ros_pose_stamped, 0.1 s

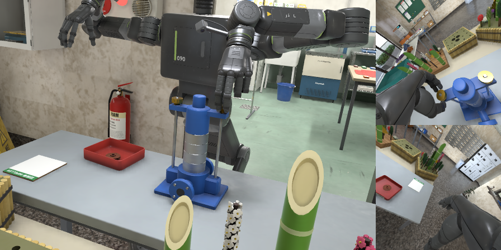R 290 -339 324, 0 0 -100, 100 0 0, 96, tips 15 -12 123, 21 106 124, 4 106 125, -13 107 122, -28 104 102. L 454 308 256, 0 -1 -100, -95 -31 1, 31, tips 14 -24 124, 24 -69 125, 6 -70 126, -10 -40 66, -21 -39 59. Base. Camera 1184 612 455, -83 -45 -31, -50 86 7
right_pose: {position: {x: 0.2905, y: -0.3388, z: 0.3235}, orientation: {x: 0.707, y: 0.707, z: 0.000, w: 0.001}}
right_gripper: {position: 0.0960}
right_thumb: {thumb_x: 0.0150, thumb_y: -0.0121, thumb_z: 0.1231}
right_index: {index_x: 0.0211, index_y: 0.1056, index_z: 0.1242}
right_middle: {middle_x: 0.0040, middle_y: 0.1063, middle_z: 0.1253}
right_ring: {ring_x: -0.0125, ring_y: 0.1067, ring_z: 0.1216}
right_little: {little_x: -0.0281, little_y: 0.1044, little_z: 0.1022}
left_pose: {position: {x: 0.4543, y: 0.3078, z: 0.2558}, orientation: {x: 0.809, y: -0.588, z: 0.001, w: 0.004}}
left_gripper: {position: 0.0305}
left_thumb: {thumb_x: 0.0144, thumb_y: -0.0242, thumb_z: 0.1241}
left_index: {index_x: 0.0240, index_y: -0.0695, index_z: 0.1253}
left_middle: {middle_x: 0.0058, middle_y: -0.0699, middle_z: 0.1257}
left_ring: {ring_x: -0.0095, ring_y: -0.0400, ring_z: 0.0656}
left_little: {little_x: -0.0212, little_y: -0.0393, little_z: 0.0593}
base: {forward: 0.0000, left: 0.0000, turn_left: 0.000}

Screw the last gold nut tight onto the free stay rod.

right_pose: {position: {x: 0.2905, y: -0.3391, z: 0.3234}, orientation: {x: 0.707, y: 0.707, z: 0.000, w: 0.000}}
right_thumb: {thumb_x: 0.0149, thumb_y: -0.0120, thumb_z: 0.1231}
left_pose: {position: {x: 0.4551, y: 0.3074, z: 0.2559}, orientation: {x: 0.935, y: -0.355, z: -0.001, w: 0.000}}
left_thumb: {thumb_x: 0.0146, thumb_y: -0.0246, thumb_z: 0.1242}
left_index: {index_x: 0.0240, index_y: -0.0696, index_z: 0.1254}
left_middle: {middle_x: 0.0058, middle_y: -0.0701, middle_z: 0.1258}
left_ring: {ring_x: -0.0096, ring_y: -0.0402, ring_z: 0.0649}
left_little: {little_x: -0.0213, little_y: -0.0396, little_z: 0.0588}
